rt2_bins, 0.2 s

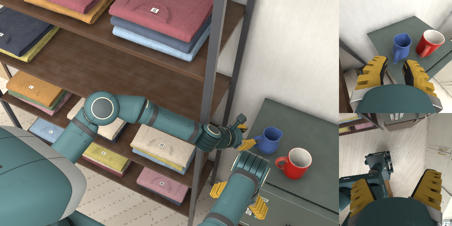R 330 -340 252, 0 0 -100, 0 -100 0, 87. L 644 -274 91, 68 -48 -55, -63 -77 -10, 35. Camera -95 -355 1208, 52 26 -82, 45 -89 0

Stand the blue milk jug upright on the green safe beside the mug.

0 128 128 128 128 128 128 1 122 128 130 128 128 128 36
